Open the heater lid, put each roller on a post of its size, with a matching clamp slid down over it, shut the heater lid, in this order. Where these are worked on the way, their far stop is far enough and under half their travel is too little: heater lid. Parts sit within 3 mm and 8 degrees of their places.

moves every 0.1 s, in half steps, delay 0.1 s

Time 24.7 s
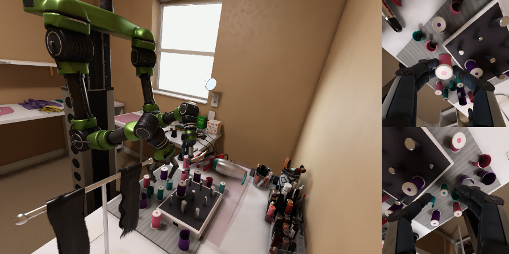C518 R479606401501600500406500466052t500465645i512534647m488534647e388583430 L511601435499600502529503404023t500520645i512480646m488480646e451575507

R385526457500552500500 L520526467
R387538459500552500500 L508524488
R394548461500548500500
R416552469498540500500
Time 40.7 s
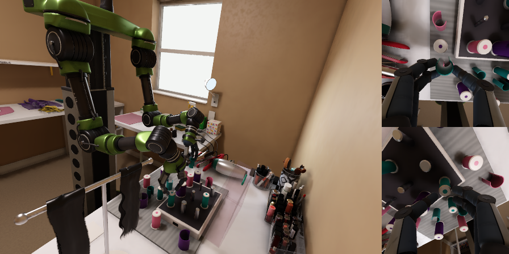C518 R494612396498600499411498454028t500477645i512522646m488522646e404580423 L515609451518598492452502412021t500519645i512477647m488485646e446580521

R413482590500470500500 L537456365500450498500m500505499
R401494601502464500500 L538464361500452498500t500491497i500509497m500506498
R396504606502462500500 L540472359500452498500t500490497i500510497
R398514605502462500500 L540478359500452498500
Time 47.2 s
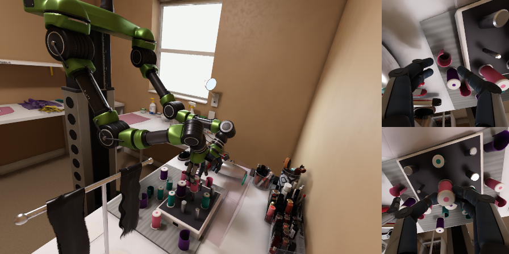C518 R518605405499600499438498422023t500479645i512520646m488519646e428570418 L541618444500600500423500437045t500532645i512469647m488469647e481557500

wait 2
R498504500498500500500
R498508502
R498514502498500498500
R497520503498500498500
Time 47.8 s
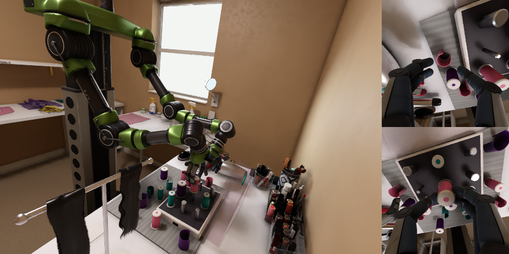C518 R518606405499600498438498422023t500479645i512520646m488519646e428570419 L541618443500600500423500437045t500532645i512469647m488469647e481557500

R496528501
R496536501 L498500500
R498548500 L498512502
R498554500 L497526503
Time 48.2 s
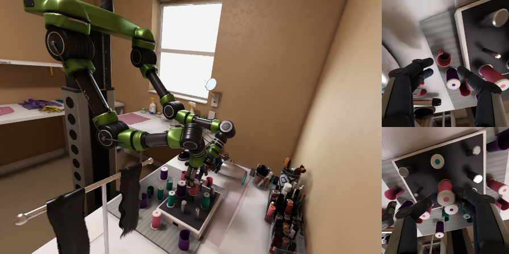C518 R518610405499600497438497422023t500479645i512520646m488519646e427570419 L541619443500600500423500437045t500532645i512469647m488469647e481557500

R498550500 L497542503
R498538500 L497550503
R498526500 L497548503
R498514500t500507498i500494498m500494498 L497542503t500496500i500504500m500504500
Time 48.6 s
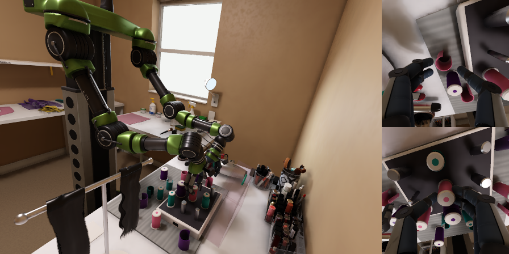C518 R518618405499600497438497422023t500479645i512520646m488519646e426571419 L541626444500600500423500437045t500532645i512469647m488469647e481556500

Rt500502499i500498499m500498499 L497534503i500505500m500505500
Rt500499500i500501500m500501500 L498528502t500496500i500505500m500505500
Rt500498500i500502500m500502500 L498518500t500496500i500505500m500505500
R498496502t500497500i500503500m500503500 Lt500496500i500505500m500505500
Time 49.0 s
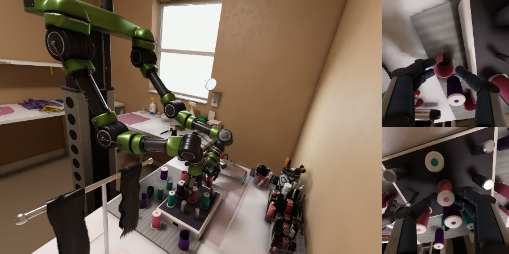C518 R518619405499600497438497422026t500478645i512522646m488520646e425571419 L541631444500600500423500437036t500527645i512474647m488474647e482555499

R498480502t500498500 Lt500496500i500505500m500505500
R497460503 L498496500t500496500i500505500m500505500
R486448503500504500500m500503500 L497486503t500498500i500502500m500501500
R471448506500508500500t500496500i500504500m500506500 L496470501t500494498i500504498m500504498
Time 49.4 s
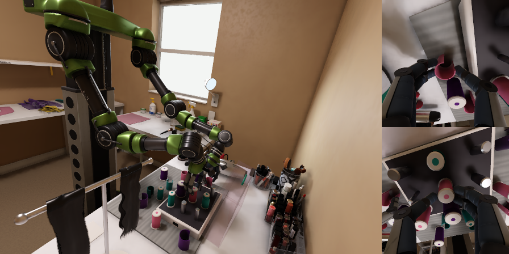C518 R518615405499600497438497422030t500476645i512524646m488523646e426571420 L541631444500600500423500437031t500526646i512477647m488477647e482555499

R437460511500516500500 L495440497500494500500t500490496i500507497m500507497
R404472518502522500500t500496500 L492412490500488500500t500489496i500508497m500508497
R374484525502530500500 L480392472502480500500t500490497i500509498m500508498
R359494528502534500500 L467384452502474500500
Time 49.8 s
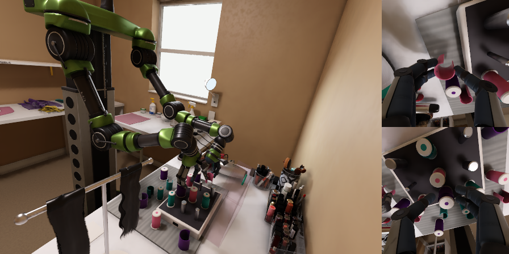C518 R506610407499600498430498429039t500472645i512527646m488528646e415577423 L540620442500600500426500433029t500524644i512477646m488477646e480558500

R353504529502538500500 L454392430502468500500m500509498
R353514529502538500500 L444406412502464500500
R359526528502536500500 L437426397500464500500
R370534525502534500500 L431442386500464498500
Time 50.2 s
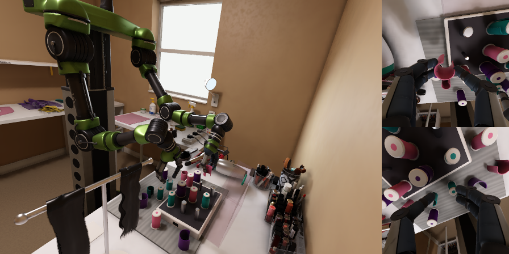C518 R484612412500600499417499444039t500471645i512527646m488528646e392583430 L533605430500600502439502421029t500524644i512478647m488477646e475559496

R398538520502526500500 L430460380500464498500
R428536515500520500500 L430474380500466498500
R457526509 L436490393500472500500
R479516507500506500500 L447504413500478500500
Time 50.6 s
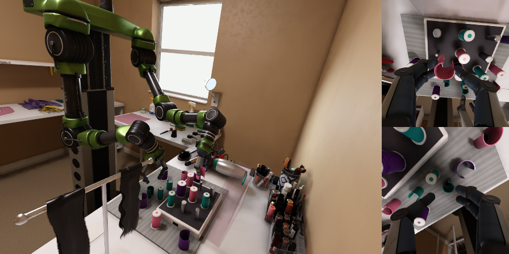C518 R470617414500600500411500455039t500471645i512527646m488528646e376584436 L522600412501600502454502411029t500524644i512478647m488477646e470557488

L463518442500486500500
R497502503 L479526470
L489524488
L496516499
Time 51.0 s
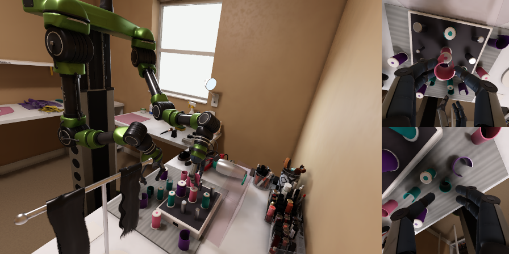C518 R469618415500600500410500456039t500471645i512527646m488528646e375584436 L518603404501600503460503409029t500524644i512478647m488477646e468556484

hold
hold
hold
hold
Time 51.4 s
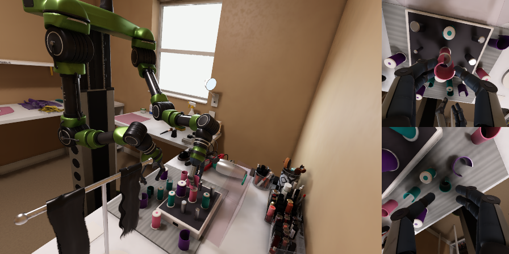C518 R469618415500600500410500455039t500471645i512527646m488528646e375584436 L518605404501600502460502409029t500524644i512478647m488477646e468556484

hold
hold
hold
L501498504
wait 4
L500502502
L503508503500498498500
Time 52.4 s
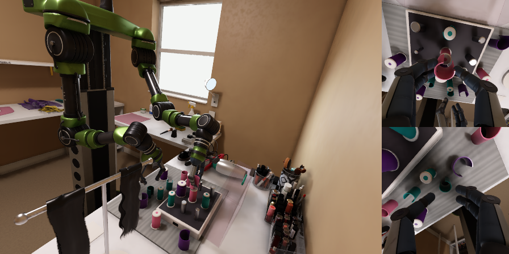C518 R470618415500600500410500455039t500471645i512527646m488528646e375584436 L518605404501600502460502409029t500524644i512478647m488477646e468556485

L503516503
L501522504
L498528502
R498502502 L498536502
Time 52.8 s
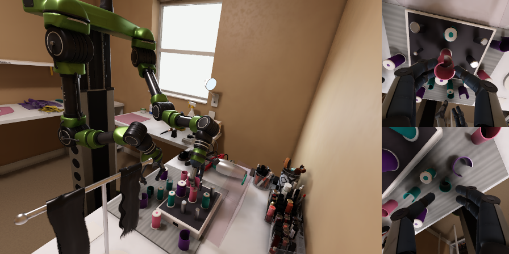C518 R469618415500600500410500455039t500471645i512527646m488528646e375584436 L518608404501600502460503408029t500524644i512478647m488477646e468556485

R498514502500498500500 L498552502
R500528502 L498564502
R500542502500496500500 L498564502
R500550502500494500500 L498554502
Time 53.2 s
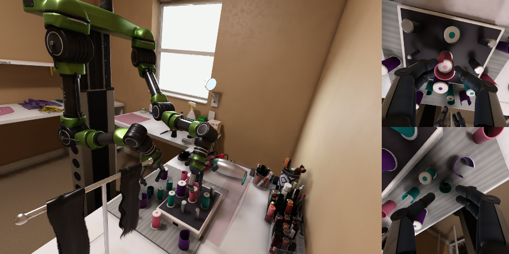C518 R470622415500600500411500455039t500471645i512527646m488528646e374584436 L518617404501600502460503408029t500524644i512478647m488477646e468556485

R500550502 L498536502
R498544502t500503500i500496500m500496500 L498520502t500493499i500507498m500507498
R498536502t500504500 Lt500498500i500502500m500502500
R498528502i500496500m500495500 Lt500501500i500499500m500499500
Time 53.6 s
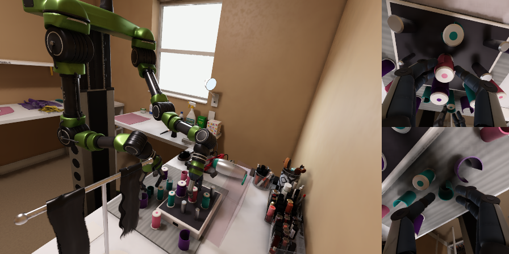C518 R470629415500600500412500453035t500473645i512525646m488526646e374583437 L518621404501600502460503408030t500524645i512478647m488477646e468556485

R498518502t500504500i500496500m500496500 Lt500502500i500498500m500498500
Ri500496500m500496500 L498496502t500503500i500497500m500497500
R498504502t500503500i500496500m500496500 L498480502i500497500m500497500
R498498502t500504500i500496500m500496500 L498462502
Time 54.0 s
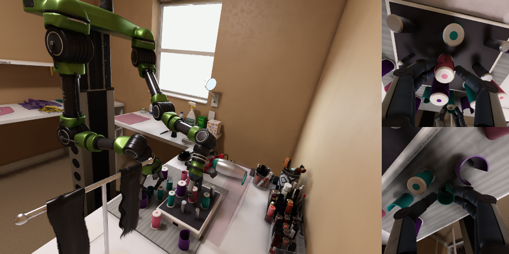C518 R470632415500600500412500453027t500477645i512521646m488521646e373583437 L518621404501600502461503408035t500527645i512475647m488475647e468556485

R498486502t500499500i500501500m500496500 L499446504i500497500m500498500
R500470502t500501500i500499500m500499500 L498440511t500503500i500495500m500496500
R502440500t500504499i500496499m500497499 L491446535500494500500t500504501m500496500
R507412494t500508497i500494498m500496498 L485458563500488500500
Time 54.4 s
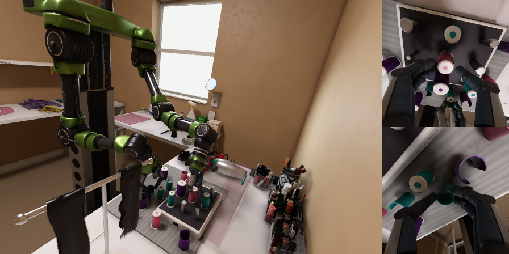C518 R470629415500600500412500453027t500477645i512521647m488520647e373583437 L518614405502600502461503408040t500529645i512471647m488472647e468557485

R521388483500502500500t500504499i500497499m500498499 L476472597500480500500m500498500
R537378474498502502500t500504499i500496499m500497499 L472482620498476500500t500501500
R556384457498504502500t500505499m500496499 L467492636498472502500
R576398443i500495499m500495499 L467498642498470502500
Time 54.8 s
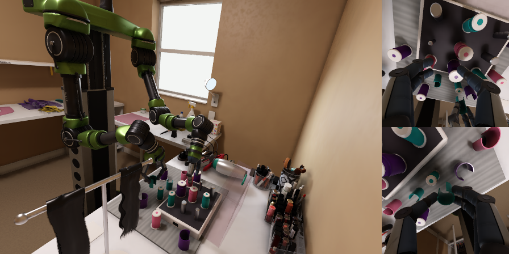C518 R475611411500600500412500453025t500478645i512520646m488520646e383584433 L515609422501600501472502404045t500532646i512469647m488469647e460569499

R589422430498504502500t500506499 L465506642498470502500
R598446424i500494499 L466512638498470500500
R591470428498502502500t500506498m500494498 L469522625498474500500
R579492438 L473532604500478500500
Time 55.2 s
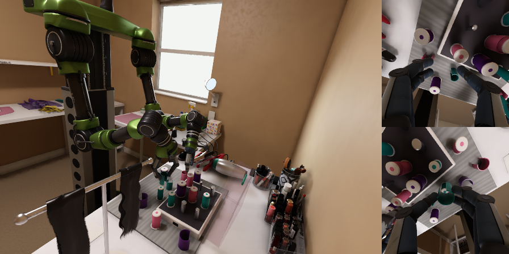C518 R489601400498600499411498455024t500478645i512520647m488519646e402581424 L510611443501600500487500401045t500532646i512469647m488469647e448578515

R552512458 L480538572500484502500
R528524478 L488540541
R510524490t500508498i500493498 L494532518
L497520507
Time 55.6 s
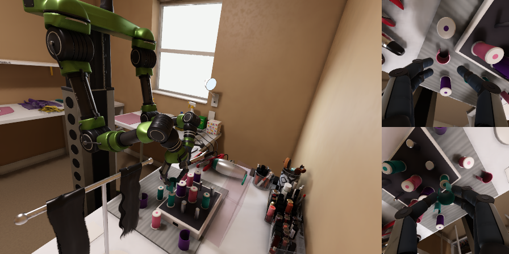C518 R496604395498600499411498455024t500478645i512520647m488519646e408579421 L507617452500600500494500400045t500532646i512469647m488469647e442581521

R500508500
hold
hold
hold
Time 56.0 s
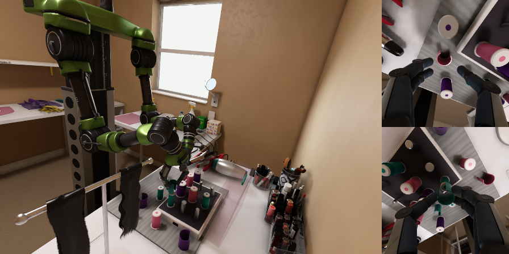C518 R496605395498600499411498455024t500479645i512520647m488519646e408579421 L508618452500600500494500400045t500532646i512469647m488469647e442581522

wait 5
R498502500 L498514500
R498508500 L498528500
R498514500 L498544502
R498520502 L498552502
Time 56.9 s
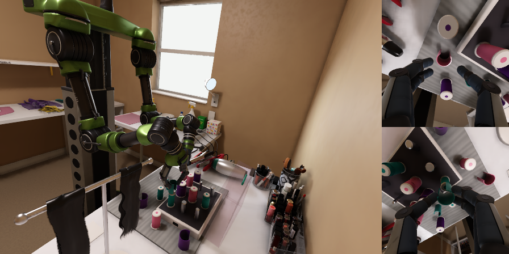C518 R496605394498600499411498455024t500479645i512520647m488519646e407579422 L508621452500600500494500400045t500532646i512469647m488469647e442581522

R498528502 L498550502
R498538502 L498546502t500495500i500505500m500504500
R498552500 L498536502500500498500i500506500m500505500
R498564500 L498528502t500494500m500505500
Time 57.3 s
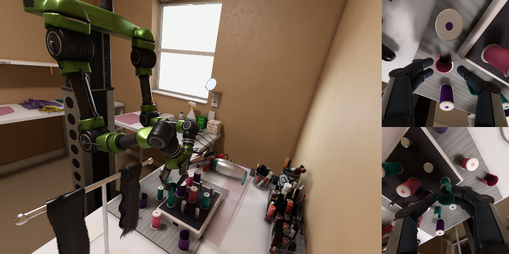C518 R496610395498600499411498455024t500479645i512520647m488519646e406580422 L508628452500600500494500400042t500530646i512471647m488471647e441582523

R498564500 L498518502t500494500i500506500m500505500
R498554500 Lt500494500i500506500m500505500
R498536502 L500504500t500499500i500501500m500505500
R498522502t500505498i500495498m500496499 L500500500m500505500
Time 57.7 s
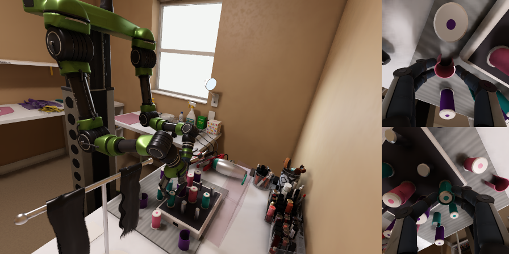C518 R496620394498600499411498455024t500479645i512520647m488519646e404580423 L508631452500600500494500400031t500525646i512475647m488476647e440582523

Rt500502500i500498500m500498500 L500490500t500496499i500504499m500501500
Rt500499500i500501500m500501500 L500474500t500491498i500508498m500503499
Rt500498500i500502500m500502500 L500448498t500489497i500509498m500504498
R498496500t500497500i500504500m500503500 L499422496m500505498
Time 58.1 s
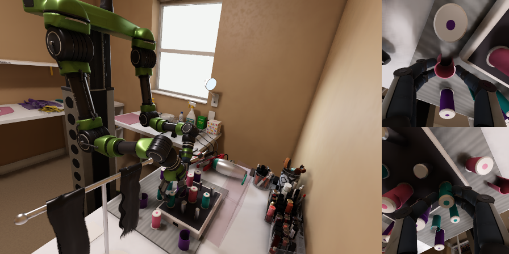C518 R496622395498600499411498455026t500478645i512521647m488520647e404580423 L508630452500600500494500400030t500524646i512475647m488477647e441582523

R498480500i500503500m500503500 L501400487m500506498
R498460500i500503500m500503500 L505386476502500500500i500510497
R500436500 L511384457
R498422498t500496500i500504500m500504500 L517392437
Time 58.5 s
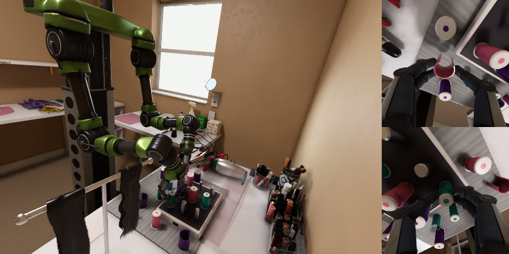C518 R496618395498600499411498455031t500475645i512524647m488523647e404580423 L508615450501600500494500400029t500523646i512475647m488478646e445580519

R494426491498500498500m500504500 L523412415502500502500
R483440479495500497500 L527434404
R468466454490500492500 L526464409
R450492429483500489500 L521488424502500500500
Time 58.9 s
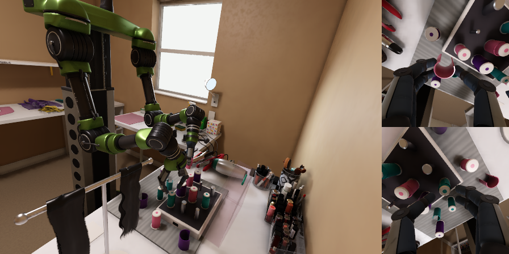C518 R495608393499600497411498455039t500471645i512527647m488527647e405580422 L512602437500600502494502400029t500523646i512476647m488478646e454575508

R441524416479500486500 L512512450t500491497
R442548418477500487500 L505522474
R457558440479500488500 L500522492t500490497i500510497m500506498
R471554461484500491500 L500514498
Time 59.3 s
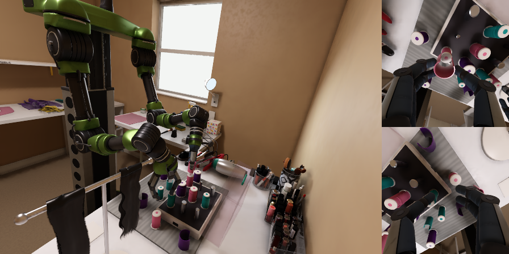C518 R487611380506599487411500455039t500471645i512528647m488528647e396582424 L514603429500600503494503400029t500523645i512475647m488478646e456572504

R486538481
R492522491
Li500511497
hold
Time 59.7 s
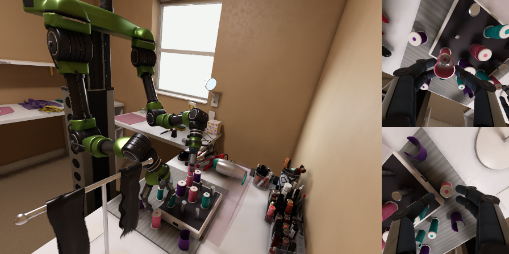C518 R484617376509598482411500455039t500471645i512528647m488528647e393583425 L514605429500600502494502400029t500523645i512475647m488478646e456573504

hold
hold
R499516504 L498502502498500498500
R497534505498500498500 L498506502
R497548505 L498514502
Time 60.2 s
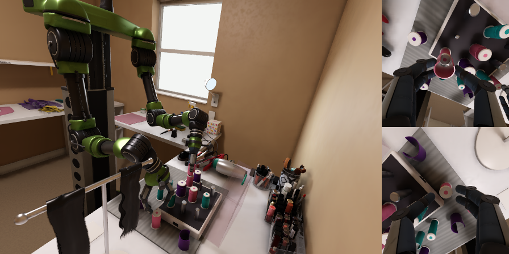C518 R484619376509598482411500455039t500471645i512528647m488528647e393583426 L514605429501600502494502400029t500523645i512476647m488478646e456573504

R497552505t500503501i500495500m500496500 L498520502
R498544502t500504501i500494500m500495500 L497528503
R498538502500500500500t500504500m500495500 L498538502
Rt500506500i500494500m500495500 L498554502
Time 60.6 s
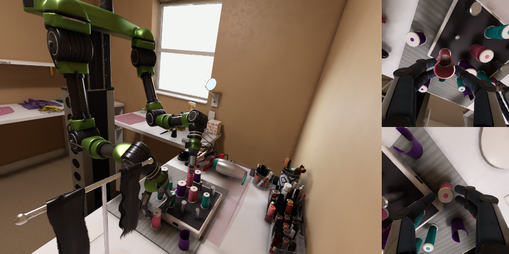C518 R484626377510598481411500455033t500474646i512524647m488524647e391583427 L514608429501600501494501400029t500523645i512476647m488478646e455573505

R498512502t500506500i500494500m500495500 L498564502
Ri500494500m500495500 L498564502
R498498502t500500499i500499500m500495500 L498552502
R498486500t500504498i500496498m500498499 L498536500
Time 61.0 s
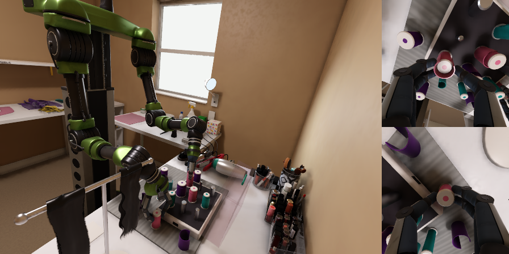C518 R484629377510598481411500455025t500478646i512520648m488520647e391583427 L514617429501600501494502400029t500523645i512476647m488478646e454574506

R498468500t500509497i500493497m500496498 L498522500t500493498i500508498m500505499
R502434500t500512497i500492497m500495498 Lt500498500i500503500m500502500
R509404502500496500500m500494498 Lt500501500i500499500m500499500
R532384506498492502500m500493498 Lt500502500i500498500m500498500
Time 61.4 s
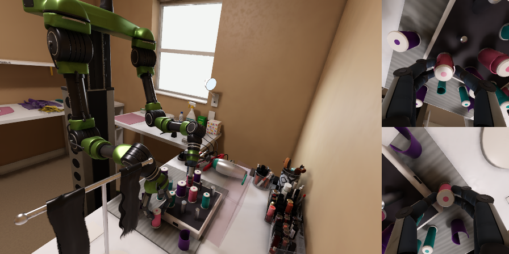C518 R484625376509598481411500455023t500479645i512519647m488520646e392583427 L514621429501600501494501400030t500523645i512475647m488478646e454574506

R559382508498488502500t500509497i500491497 L498496502t500503500i500497500m500497500
R592398511498486502500 L500482502t500504500i500496500m500496500
R616418516498484502500 L500464502
R632442517498484502500t500510496 L498448502i500499500
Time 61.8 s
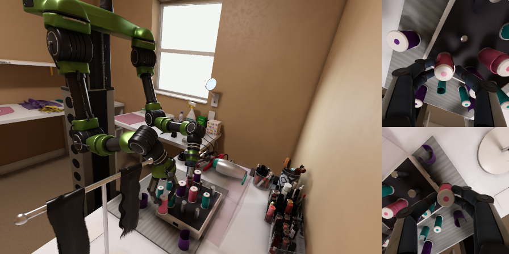C518 R494606377510598481413499450023t500479645i512519647m488520646e405580420 L514620429501600501494501400037t500527646i512472647m488474647e454574506

R639462520498484502500m500492497 L491440506500498498500t500503500i500498499m500496500
R628482518500486502500 L471446518499494494500t500503500
R610498516500488500500t500510497i500490497 L446458534500490492500
R574516511 L417474550501484487500
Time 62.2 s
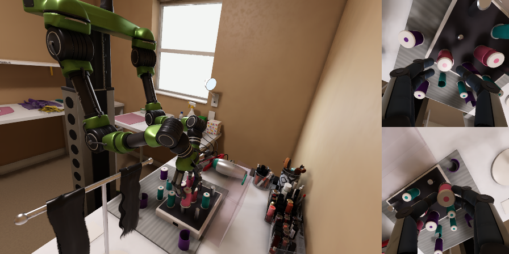C518 R514601379509598481418497443023t500479645i512519647m488520646e422572415 L512612430503600501496501400043t500531646i512470647m488470647e451576508

R540526508500494498500 L396486561501480484500
R515524505 L383500568500476482500
L382510570500474482500
R500506502 L389522566500476482500
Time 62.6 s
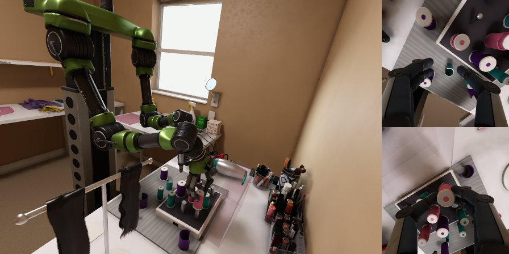C518 R522604380510598482420497440023t500479645i512519647m488520646e425570414 L497610439511599502507501400044t500531646i512469646m488470647e436582521

L400532560501478484500
L424536547501484487500
L446536534500488492500
L469526519
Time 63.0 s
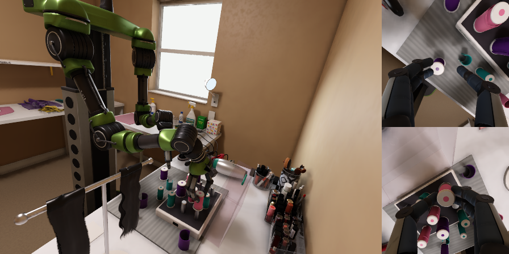C518 R522605381510598482420497440023t500479645i512519647m488520646e425570414 L483615447519598504518500402045t500531646i512469646m488470647e425584535

hold
L493506504500498498500
hold
hold
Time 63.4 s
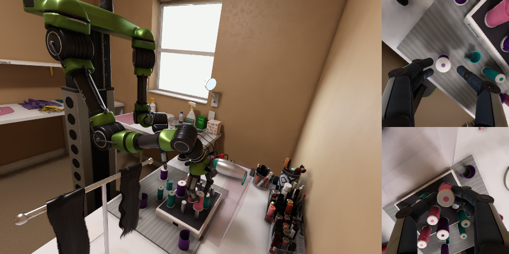C518 R522605381510598482420497440023t500479645i512519647m488520646e425570414 L480618449520598504520500402045t500531646i512469646m488470647e424584537

hold
hold
R498504500503500503500 L497516503
R498510498507500505500 L495534505
